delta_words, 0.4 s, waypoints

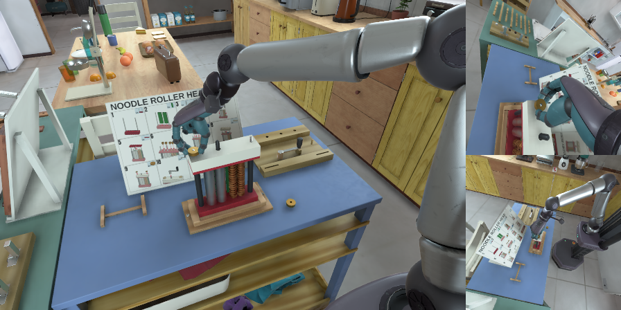R -108 401 545, 2 100 -1, -98 2 19, 20, tips 15 29 124, 24 65 125, 6 63 125, -10 40 63, -21 39 57. Base. Camera 645, -2 61 79, 100 3 0

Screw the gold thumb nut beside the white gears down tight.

R right 0 tipaway 1 cw 45 close 15t503517495i499491497m500492497r500500496l500500497 B500500500
